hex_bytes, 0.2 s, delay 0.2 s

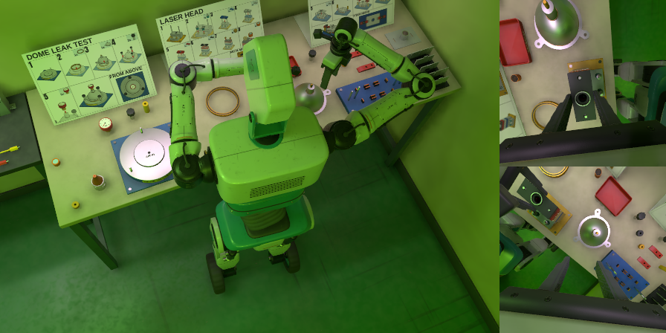R 355 1395 1006, 0 100 0, 58 0 82, 62. L 141 1505 957, 0 100 0, 38 0 -93, 50. Base. Camera 2506, 4 91 42, 100 -5 0

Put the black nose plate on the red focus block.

80080080080080080084A7FC80383C800800800846800800800
